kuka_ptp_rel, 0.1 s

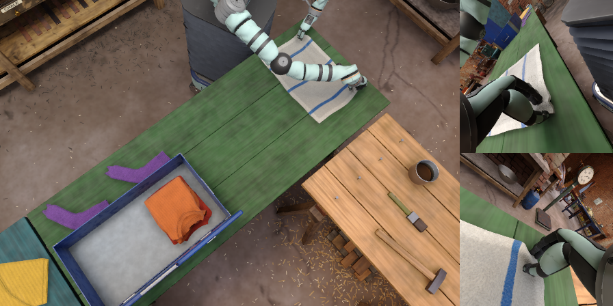R joints 80 35 -53 49 97 -62 -3, 718 -138 14, 0 -1 -100, 75 67 0, 20, tips 13 20 105, 17 52 105, 4 53 105. L joints 56 41 -50 122 94 -83 9, 380 11 14, 0 -1 -100, 4 100 -1, 22, tips 13 -21 104, 17 -56 106, 3 -56 105. Torso joints 159. Base. Camera 550 -1129 1470, -13 28 -95, 88 47 2

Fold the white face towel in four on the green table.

R: PTP_REL {A1 -0.06, A2 0.13, A3 -0.01, A4 0.24, A5 -0.03, A6 -0.02, A7 0.13}
R: GRIP(9.4)
R: SET_thumb({thumb_x 0.1, thumb_y 1.1, thumb_z 0.1})
R: SET_index({index_x 0.0, index_y -1.4, index_z 0.0})
R: SET_middle({middle_x 0.0, middle_y -1.5, middle_z 0.0})
L: PTP_REL {A1 0.06, A2 -0.08, A3 -0.04, A4 -0.02, A5 -0.05, A6 -0.01, A7 0.08}
L: GRIP(13.8)
L: SET_index({index_x 0.0, index_y 1.1, index_z 0.1})
L: SET_middle({middle_x 0.0, middle_y 1.1, middle_z 0.0})
